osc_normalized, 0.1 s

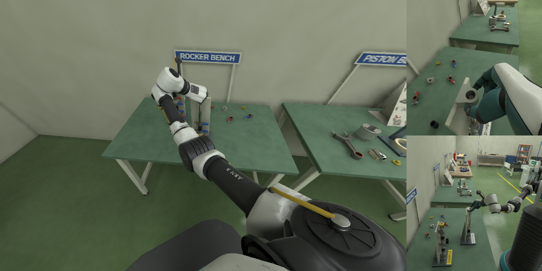R 663 -312 331, 53 -33 -78, -53 -85 -1, 15, tips 14 26 124, 15 68 125, 6 45 63, -10 43 56, -22 42 51. Base. Head -26 44. Camera 87 -39 702, 62 -32 -72, -44 -90 2

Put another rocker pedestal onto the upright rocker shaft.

[0.006, 0.001, -0.039, 0.000, 0.000, 0.000, 1.00, 0.000, 0.000, 0.000, 0.000, 0.000, 0.000, 0.000, 0.000, 0.000, 0.000, 0.000, 0.000, 0.000, 0.000, 0.000, 0.000, 0.000, 0.000, 0.000, 0.000]
